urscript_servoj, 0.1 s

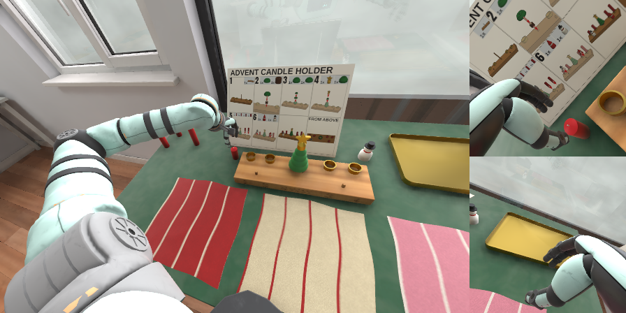R joints 52 57 -10 97 92 -94 63, 611 -276 168, -1 34 -94, 100 3 0, 49, tips 13 8 105, 18 70 105, 3 70 105. L joints 24 89 -13 116 78 -76 79, 510 418 97, 0 0 -100, -96 -28 1, 43, tips 13 -12 105, 18 -67 106, 3 -67 105. Torso joints 158. Base. Head 40 36. Camera 184 57 511, 46 52 -72, 62 -77 -15
servoj([0.9050, 0.9890, -0.1728, 1.7014, 1.6104, -1.6419, 1.0974]) # right
rq_move(98) # right
set_thumb([0.013, 0.008, 0.105]) # right
set_index([0.018, 0.070, 0.105]) # right
set_middle([0.003, 0.070, 0.105]) # right
servoj([0.4231, 1.5458, -0.2328, 2.0177, 1.3611, -1.3291, 1.3704]) # left
rq_move(119) # left
set_thumb([0.013, -0.012, 0.105]) # left
set_index([0.018, -0.067, 0.106]) # left
set_middle([0.003, -0.067, 0.105]) # left
set_torso([0.158])
set_base([0.000, 0.000, 0.0000])
set_head([0.6981, 0.6282])

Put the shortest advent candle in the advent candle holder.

set_thumb([0.013, 0.008, 0.104]) # right
servoj([0.4091, 1.5145, -0.2494, 2.0194, 1.3019, -1.3163, 1.3806]) # left
rq_move(118) # left
set_thumb([0.013, -0.011, 0.105]) # left
set_middle([0.004, -0.067, 0.105]) # left
